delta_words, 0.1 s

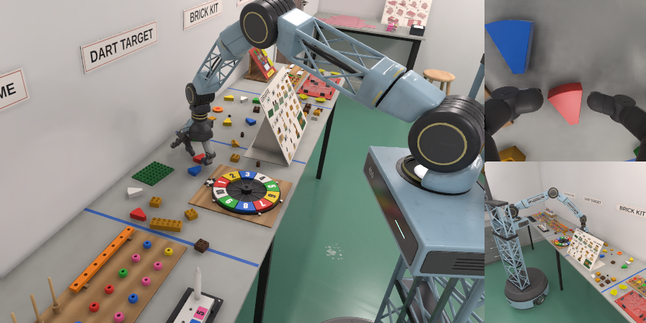R -124 813 1307, -3 100 2, -69 -4 72, 47, tips 0 -36 158, 30 122 159, 0 34 160, -30 121 161. Base. Camera 826, 3 53 85, 100 -6 0

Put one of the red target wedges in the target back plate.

R right 0 close 1t500501500i500503497m500498500r500505496 B500500500
